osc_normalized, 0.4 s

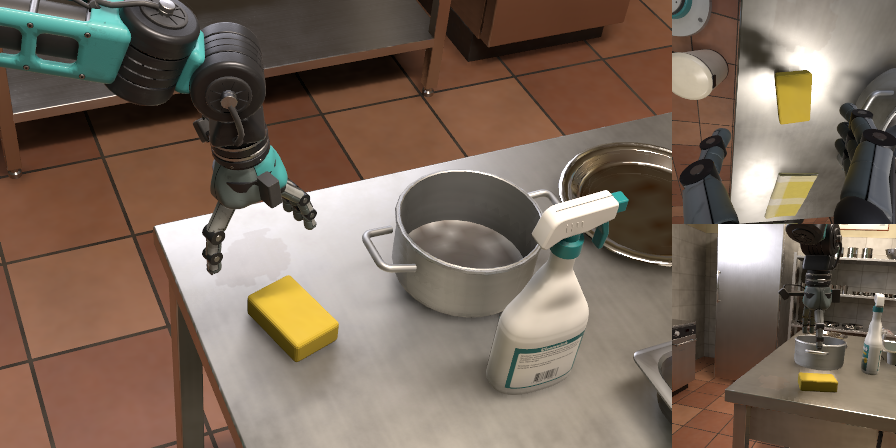R 209 619 1002, 3 15 -99, -29 95 14, 101, tips 0 -59 121, 19 57 123, 0 57 123, -19 57 123. Camera 1033 312 1857, -65 32 -69, 38 92 7

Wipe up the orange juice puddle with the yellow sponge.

done
